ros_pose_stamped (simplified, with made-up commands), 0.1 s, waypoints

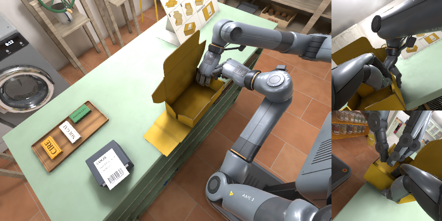R 519 -123 28, -2 -1 -100, -6 100 -1, 3, tips 17 37 123, 24 57 124, 6 57 123, -13 57 120. L 465 -123 119, 46 -18 -87, -89 -3 -46, 0, tips 17 -37 124, 24 -51 125, 6 -52 125, -13 -54 121. Base. Camera 311 339 646, 37 -32 -87, -75 -65 -8
right_pose: {position: {x: 0.5193, y: -0.1234, z: 0.0280}, orientation: {x: 0.031, y: -0.999, z: 0.005, w: 0.008}}
right_gripper: {position: 0.0035}
right_thumb: {thumb_x: 0.0167, thumb_y: 0.0372, thumb_z: 0.1228}
right_index: {index_x: 0.0244, index_y: 0.0574, index_z: 0.1245}
right_middle: {middle_x: 0.0056, middle_y: 0.0569, middle_z: 0.1230}
right_ring: {ring_x: -0.0135, ring_y: 0.0570, ring_z: 0.1202}
left_pose: {position: {x: 0.4645, y: -0.1233, z: 0.1186}, orientation: {x: -0.679, y: 0.688, z: -0.236, w: 0.103}}
left_gripper: {position: 0.0000}
left_thumb: {thumb_x: 0.0168, thumb_y: -0.0373, thumb_z: 0.1238}
left_index: {index_x: 0.0239, index_y: -0.0515, index_z: 0.1249}
left_middle: {middle_x: 0.0056, middle_y: -0.0522, middle_z: 0.1247}
left_ring: {ring_x: -0.0132, ring_y: -0.0541, ring_z: 0.1214}
base: {forward: 0.0000, left: 0.0000, turn_left: 0.000}

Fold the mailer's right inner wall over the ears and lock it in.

right_pose: {position: {x: 0.5184, y: -0.1230, z: 0.0260}, orientation: {x: 0.034, y: -0.999, z: 0.005, w: 0.009}}
right_gripper: {position: 0.0000}
right_thumb: {thumb_x: 0.0199, thumb_y: 0.0606, thumb_z: 0.1131}
right_index: {index_x: 0.0235, index_y: 0.0439, index_z: 0.1195}
right_middle: {middle_x: 0.0056, middle_y: 0.0487, middle_z: 0.1190}
right_ring: {ring_x: -0.0136, ring_y: 0.0562, ring_z: 0.1193}
left_pose: {position: {x: 0.4644, y: -0.1233, z: 0.1038}, orientation: {x: -0.677, y: 0.689, z: -0.237, w: 0.102}}
left_gripper: {position: 0.0002}
left_thumb: {thumb_x: 0.0168, thumb_y: -0.0409, thumb_z: 0.1238}
left_index: {index_x: 0.0240, index_y: -0.0504, index_z: 0.1244}
left_middle: {middle_x: 0.0056, middle_y: -0.0517, middle_z: 0.1246}
left_ring: {ring_x: -0.0130, ring_y: -0.0523, ring_z: 0.1213}
base: {forward: 0.0000, left: 0.0000, turn_left: 0.001}
